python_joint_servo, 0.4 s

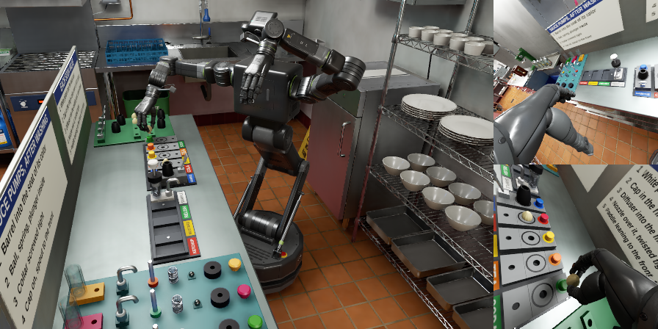R joints 76 88 -69 124 70 -65 40, 408 -379 1009, -1 0 -100, 100 0 -1, 20, tips 15 30 124, 25 65 125, 6 66 125, -10 43 56, -22 42 51. L joints 129 43 -83 102 92 -97 60, 437 165 1275, 0 0 -100, -100 0 0, 96, tips 15 12 123, 21 -106 124, 4 -106 125, -13 -107 122, -28 -104 102. Torso joints 305. Base. Camera 1510 761 1705, -75 -43 -50, -50 86 2
right.servo_j([1.320, 1.545, -1.209, 2.160, 1.217, -1.129, 0.695])
right.gripper.move(0.020)
right.move_thumb(0.015, 0.030, 0.124)
right.move_index(0.025, 0.065, 0.125)
right.move_middle(0.006, 0.066, 0.125)
right.move_ring(-0.010, 0.043, 0.056)
right.move_little(-0.022, 0.042, 0.051)
left.servo_j([2.252, 0.746, -1.451, 1.789, 1.600, -1.689, 1.046])
left.gripper.move(0.096)
left.move_thumb(0.015, 0.012, 0.123)
left.move_index(0.021, -0.106, 0.124)
left.move_middle(0.004, -0.106, 0.125)
left.move_ring(-0.013, -0.107, 0.122)
left.move_little(-0.028, -0.104, 0.102)
torso.move(0.305)
base.move(0.000, 0.000, 0.000)

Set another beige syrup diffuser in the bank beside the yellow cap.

right.servo_j([1.413, 1.231, -1.283, 2.135, 1.071, -1.298, 0.938])
right.gripper.move(0.006)
right.move_thumb(0.019, 0.059, 0.113)
right.move_index(0.022, 0.051, 0.120)
right.move_middle(0.005, 0.051, 0.119)
right.move_little(-0.021, 0.042, 0.051)
left.servo_j([2.250, 0.747, -1.451, 1.790, 1.600, -1.688, 1.046])
